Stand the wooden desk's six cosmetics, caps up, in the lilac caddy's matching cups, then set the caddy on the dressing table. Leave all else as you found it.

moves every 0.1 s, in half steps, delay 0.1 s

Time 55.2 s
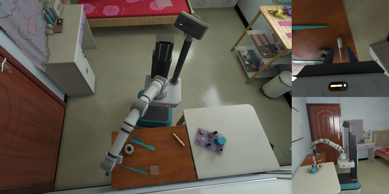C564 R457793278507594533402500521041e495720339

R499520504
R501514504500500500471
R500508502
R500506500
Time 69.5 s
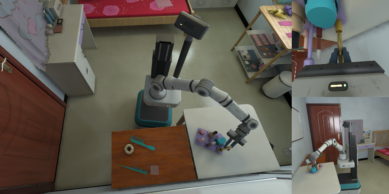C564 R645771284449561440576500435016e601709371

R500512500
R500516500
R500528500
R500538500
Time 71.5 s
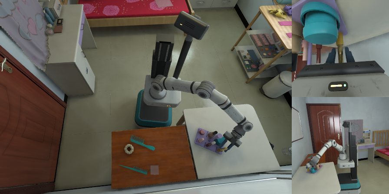C564 R645783284449561440576500435030e604713369

hold
hold
hold
hold
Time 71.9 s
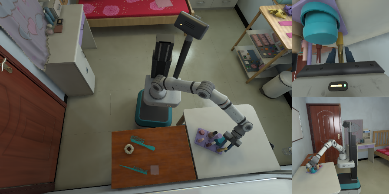C564 R645783284449561440576500435030e604713369

hold
hold
hold
hold
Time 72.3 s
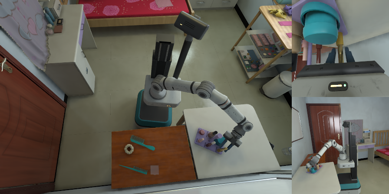C564 R645783284449561440576500435030e604713369

hold
R510470510498500498500
R518440522496504491500
R525426527485514473500
R524434523474524456500
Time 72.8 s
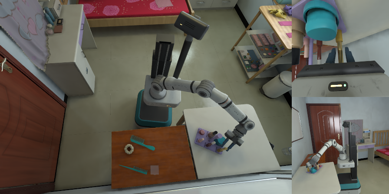C564 R647777286450562439576497435030e603711371

R521442520469530447500
R517446519470534443500
R517452518473536442500
R515456515474536442500
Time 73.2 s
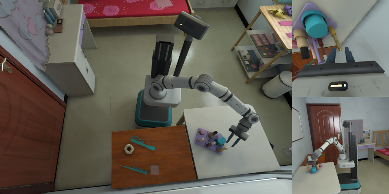C564 R651765291460566436554460426030e599703377

R514458513476536443500
R512460512479538441500
R510460512481538441500
R510458514481538441500
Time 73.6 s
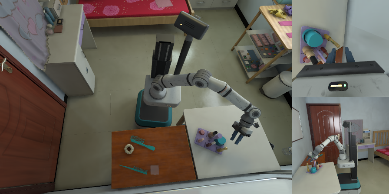C564 R654756294471569434511434426030e594697380

R506460513483540442500
R500462512485542440500
R486470508489544443500
R473478505490546445500
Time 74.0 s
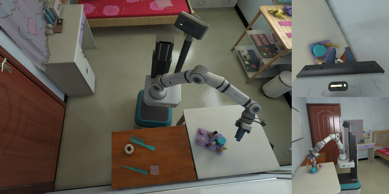C564 R656748296482571432462431438030e588691384

R463494503494548446500
R456504508494550448500
R453510513496552448500
R454514518498552449522
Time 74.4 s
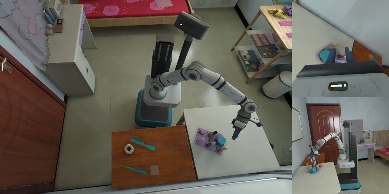C564 R648746297486573433421451462030e580685387

R451518523499552451500
R450520529499552453500
R447520531500550457500
R446516526501544464500
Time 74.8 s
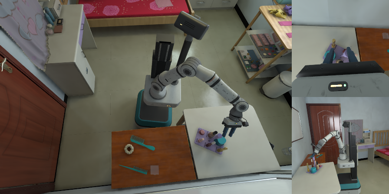C564 R639749302489577437402483496046e572680391

R464510516500528478500
hold
hold
R500500500
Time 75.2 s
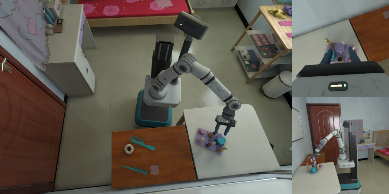C564 R631752306490579439402500517052e566677394

R500504500
R500522492
R499542484
R498548481
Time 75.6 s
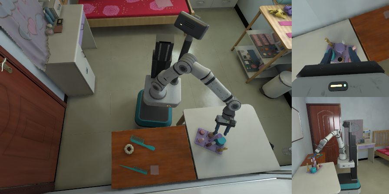C564 R631753305489579440402500517052e567678393

R497544483
R498534487
R500528492
R499518494
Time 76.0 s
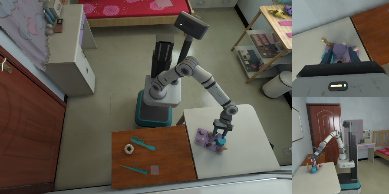C564 R631763301489579440402500517052e570680390

R499512496500500500465
R499508496
R500506498
hold
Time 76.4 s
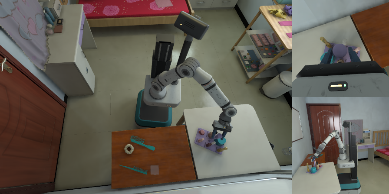C564 R631766300489579440402500517049e571681389

hold
hold
hold
hold
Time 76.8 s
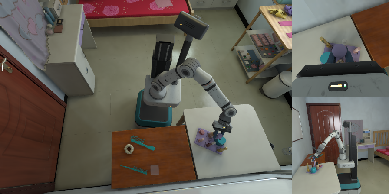C564 R631766300489579440402500517026e571681388

hold
R500482500
R498466500
R492444498498498500500
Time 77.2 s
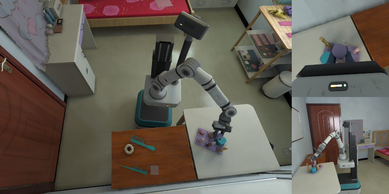C564 R631765300489579440402499517025e571681389

R480434498498496500500
R455438491498492500500
R425452486500490500500
R408472480500486500500
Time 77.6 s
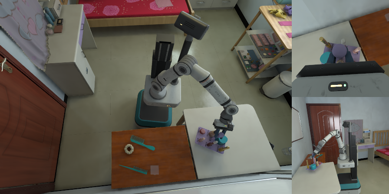C564 R628755300490579439401499515025e564677392

R402486479500484500500
R400496479498484500500
R400496479500482500500
R402496479500482500500
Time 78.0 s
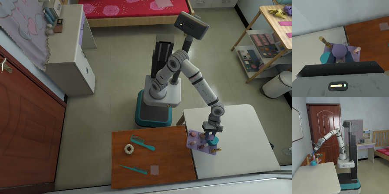C564 R609751295497579438400500504025e551673398

R402496479500482500500
R400498481500482502500
R400496481500482502500
R400496479500484502500
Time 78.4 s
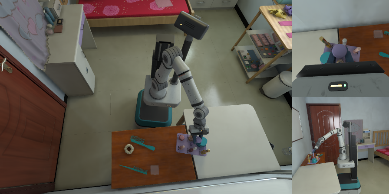C564 R587751290507579439401500489025e543671403

R404496479500486500500
R416496484500490500500
R431496487500492502500
R461498492500496502500
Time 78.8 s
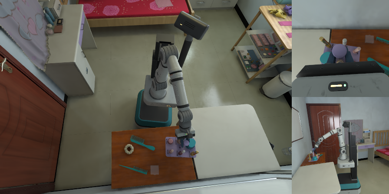C564 R567751285513579440402501480025e539671405

R486498497
hold
hold
hold
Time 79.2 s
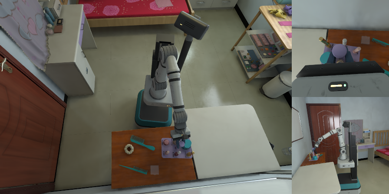C564 R562751284513579440402500478025e538671405

B500500495
B500500487
B500500474
R498496502 B500500460
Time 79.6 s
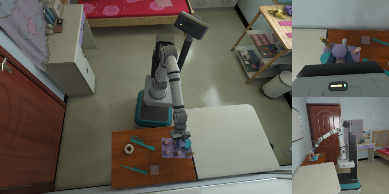C564 R562751284513579440402500478025e538671405

B500500447
R498498502 B499499434
R498498502 B499499423
B500498413
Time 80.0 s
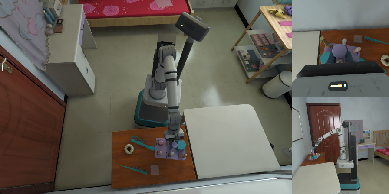C564 R548751282508579439401500487025e536671405

R498496500 B500497403
R498498500 B500497394
R498498502 B500496387
B500494383
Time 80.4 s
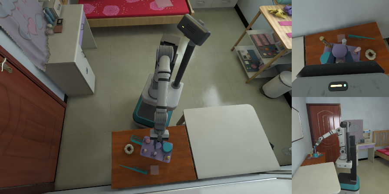C564 R522751282496579438400500505025e532671405

B500494380
B499493377
R502496502500502500500 B501490379
B500490380
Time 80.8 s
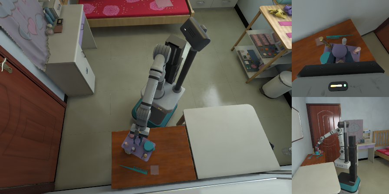C564 R488751290482579441404499529025e527671407

B500488381
B502485392
B500487401
B499485409
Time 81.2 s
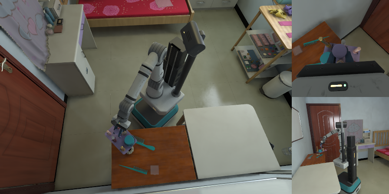C564 R455751305468579447414500552025e522671408

R500496502 B499482423
B498482431
B498481441
R498498502 B498480454
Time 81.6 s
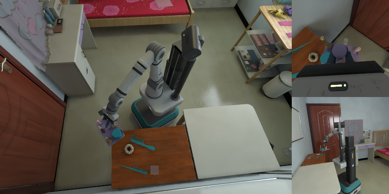C564 R436751320459579454425499566025e519671410

R505498497500498500500 B497480465
hold
B500478482
B507478477
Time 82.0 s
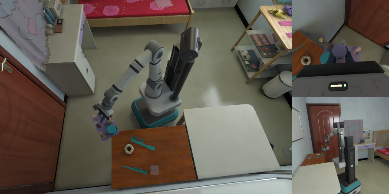C564 R427751327456579457430500571025e517671411

B515478472
B523479470
B529479462
B535478450
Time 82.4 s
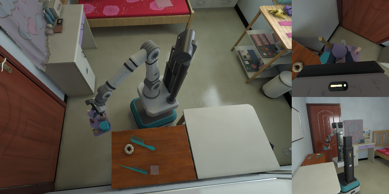C564 R412751336452579461437499578025e509671411

B540478437
R500496502 B546476425
B549476416
B550475411
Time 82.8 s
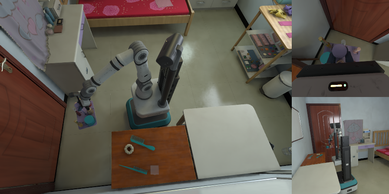C564 R387751348447579468448499585025e490671410

B553472411
R499498504 B553471409
B550470409
B549467416
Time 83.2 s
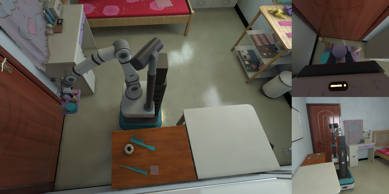C564 R346751381441579483472500596025e465671412

B547465422
B544463428
B540461440
B535460451
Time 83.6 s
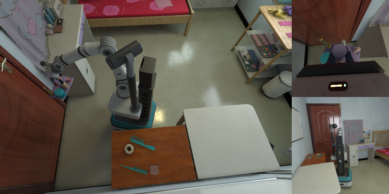C564 R322751414439579496494500600025e445671418

B530458466
R502496498 B524457479
B516456491
R503496496
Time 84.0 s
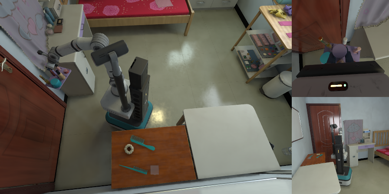C564 R311751435439579504506500600025e433671424

hold
R503496496
hold
hold
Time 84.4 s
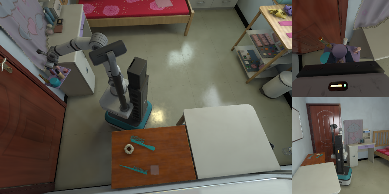C564 R310751437439579505507499600025e432671425

hold
hold
hold
R499496526500498500500 B500500500
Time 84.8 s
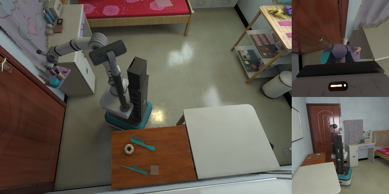C564 R309751437439579505507500600025e432671425

R495496556500496500500
R494496584500494500500
R488498593500492500500
R487498599500490500500
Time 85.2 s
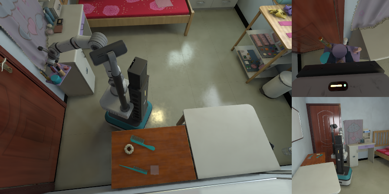C564 R309751447439579503505500600025e430671426

R489496602502490502500
R489496602502488500500
R489498602500488500500
R489496602500486500500
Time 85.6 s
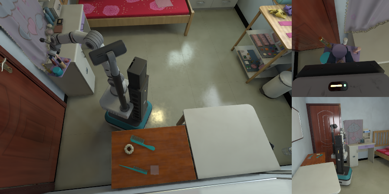C564 R306751467439579498497500600025e422673433

R491496602502486502500
R491496602502486500500
R490498604500488500500
R489498602500488500500
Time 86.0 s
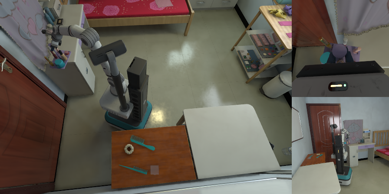C564 R303751488439579492486500599025e413677444

R489498602500488500500
R491496602502488500500
R491498602502488502500
R491504602500488502500
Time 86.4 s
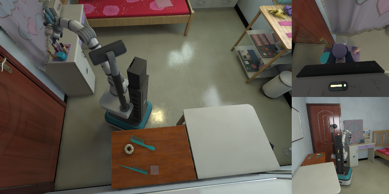C564 R300751510441579486477500597025e404685458

R489512600500490500500
R488526591500492500500
R491534578502494502500
R495542556
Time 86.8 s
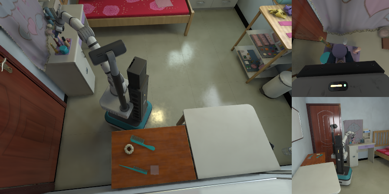C564 R297754530442579481469500595025e395698474

R497540536
R499524514
hold
hold
